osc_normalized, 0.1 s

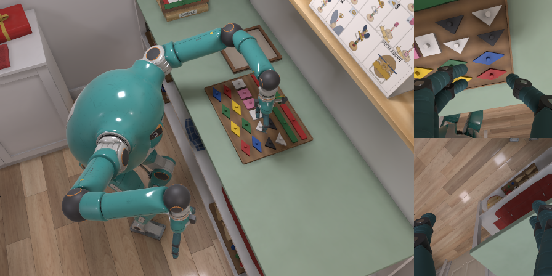R 407 -452 247, 0 0 -100, 0 100 0, 126, tips 0 -75 146, 12 74 147, -12 74 147. L 559 103 155, -1 0 -100, 36 -93 0, 53, tips 0 41 146, 12 -29 147, -12 -29 147. Base. Camera 620 -884 1443, -16 54 -82, 96 26 -1

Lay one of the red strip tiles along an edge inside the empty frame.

[0.000, 0.000, 0.000, 0.000, 0.000, 0.000, -1.00, 0.000, 0.000, 0.000, 0.000, 0.000, 0.000, 0.000, 0.000, 0.000, 0.067, 0.066, -0.040, -0.008, 0.006, 0.049, 0.51, 0.000, -0.029, 0.000, 0.000, 0.022, 0.000, 0.000, 0.022, 0.000, 0.000, 0.000, 0.000]
